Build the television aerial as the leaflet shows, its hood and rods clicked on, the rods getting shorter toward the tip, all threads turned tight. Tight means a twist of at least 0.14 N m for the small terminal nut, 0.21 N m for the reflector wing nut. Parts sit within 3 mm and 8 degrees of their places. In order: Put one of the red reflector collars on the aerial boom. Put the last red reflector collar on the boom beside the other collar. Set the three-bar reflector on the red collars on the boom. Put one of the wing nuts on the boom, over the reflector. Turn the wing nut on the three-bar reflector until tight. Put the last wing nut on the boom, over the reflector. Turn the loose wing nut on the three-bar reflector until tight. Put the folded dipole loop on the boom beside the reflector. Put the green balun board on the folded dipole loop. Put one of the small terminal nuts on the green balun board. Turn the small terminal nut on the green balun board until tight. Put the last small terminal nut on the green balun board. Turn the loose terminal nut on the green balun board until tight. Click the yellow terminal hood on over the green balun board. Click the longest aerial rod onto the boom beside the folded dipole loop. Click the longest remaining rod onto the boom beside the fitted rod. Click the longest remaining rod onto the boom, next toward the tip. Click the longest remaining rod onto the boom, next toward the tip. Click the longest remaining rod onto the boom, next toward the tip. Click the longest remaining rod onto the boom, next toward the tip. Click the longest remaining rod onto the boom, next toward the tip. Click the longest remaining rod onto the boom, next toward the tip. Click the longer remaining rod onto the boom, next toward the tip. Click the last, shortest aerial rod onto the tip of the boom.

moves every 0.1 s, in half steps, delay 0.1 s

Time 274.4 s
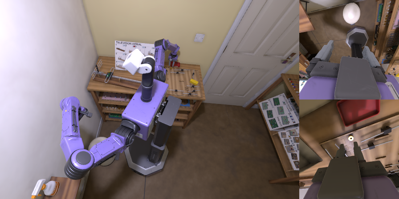C556 R576793559500600499597500476029e533691505 L402730354500600500541500591094e436663278

hold
hold
hold
hold
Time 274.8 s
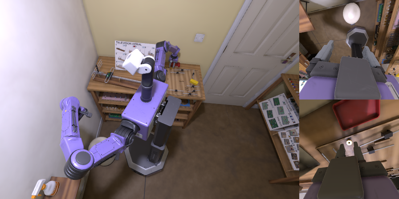C556 R577796559500600500597500476029e535694505 L402730354500600500541500591094e436663278

hold
hold
R499500499
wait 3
R499510499
R499522499
R501532499
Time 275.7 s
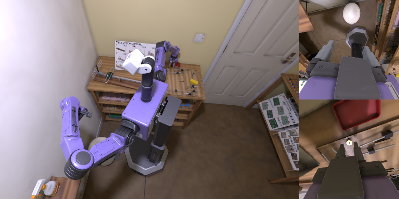C556 R577797559500600500597500476029e535694505 L402730354500600500541500591094e436663278

R501536499
R500532500
R500524500
R500516500
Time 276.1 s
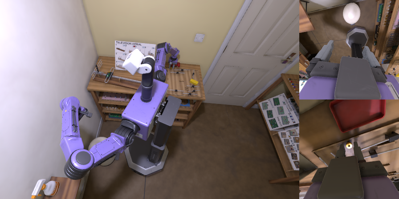C556 R577803559500600500597500476029e537697506 L402730354500600500541500591094e436663278

R500510500
hold
hold
hold
